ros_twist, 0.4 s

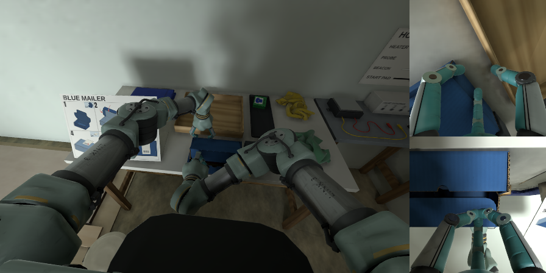R 499 74 116, 91 -1 -42, 22 86 45, 0, tips 0 -4 146, 5 4 146, -5 4 146. L 678 78 70, 21 1 -98, 98 -2 21, 55, tips 0 36 147, 31 -18 147, -31 -17 147. Base. Head 6 48. Camera 105 9 691, 66 7 -75, 11 -99 0

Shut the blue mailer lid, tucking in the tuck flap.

right_twist: {linear: {x: -0.015, y: 0.001, z: -0.052}, angular: {x: -0.01, y: -0.05, z: 0.00}}
right_gripper: {position: 0.038}
right_thumb: {thumb_x: 0.000, thumb_y: -0.012, thumb_z: 0.012}
right_index: {index_x: 0.014, index_y: 0.007, index_z: 0.017}
right_middle: {middle_x: -0.012, middle_y: 0.010, middle_z: 0.020}
left_twist: {linear: {x: 0.000, y: 0.000, z: -0.001}, angular: {x: 0.00, y: 0.00, z: 0.00}}
left_gripper: {position: 0.058}
left_thumb: {thumb_x: 0.000, thumb_y: 0.000, thumb_z: 0.000}
left_index: {index_x: 0.002, index_y: -0.001, index_z: 0.000}
left_middle: {middle_x: 0.000, middle_y: 0.000, middle_z: 0.000}
cmd_vel: {linear: {x: 0.000, y: 0.000}, angular: {z: 0.000}}
head: {pan: 0.00, tilt: 0.00}
